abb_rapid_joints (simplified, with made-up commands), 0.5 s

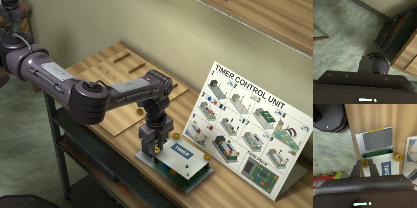R joints 90 110 -111 100 -69 -4 13, 247 -573 90, 0 0 -100, 92 -40 0, 25. L joints 97 38 -115 79 -71 9 132, 554 249 135, 0 0 -100, 0 -100 0, 0. Torso joints 765. Base. Camera -771 -1091 1307, 67 34 -66, 45 -89 0
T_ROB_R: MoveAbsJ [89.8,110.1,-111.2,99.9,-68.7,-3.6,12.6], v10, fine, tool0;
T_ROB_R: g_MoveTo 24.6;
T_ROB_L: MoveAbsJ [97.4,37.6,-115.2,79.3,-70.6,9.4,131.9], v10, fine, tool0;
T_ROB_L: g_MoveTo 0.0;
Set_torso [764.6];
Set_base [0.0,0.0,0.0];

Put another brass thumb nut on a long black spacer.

T_ROB_R: MoveAbsJ [95.7,111.2,-114.2,99.7,-71.4,-5.5,75.5], v50, fine, tool0;
T_ROB_R: g_MoveTo 0.0;
T_ROB_L: MoveAbsJ [97.8,37.7,-115.0,79.5,-70.9,9.6,131.9], v10, fine, tool0;
T_ROB_L: g_MoveTo 0.1;
Set_torso [760.8];
